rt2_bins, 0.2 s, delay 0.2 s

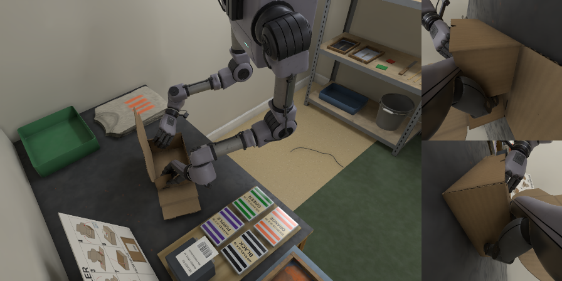R 425 -115 38, 66 14 -74, -2 99 17, 16, tips 13 33 123, 22 64 124, 5 64 125, -12 64 121, -32 65 109. L 423 100 27, 79 -3 -62, 7 100 4, 0, tips 16 -44 122, 21 -57 126, 5 -53 125, -11 -49 122, -28 -48 109. Base. Camera 382 862 978, -14 -70 -70, -97 25 -6

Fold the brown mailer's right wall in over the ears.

0 128 128 128 128 128 128 208 128 128 128 128 125 127 128 126 127 128 128 128 128 128 128 128 128 128 128 128 128 255 128 128 128 128 128 128 128 128 128 128 128 128 128 128 128 128 128 128
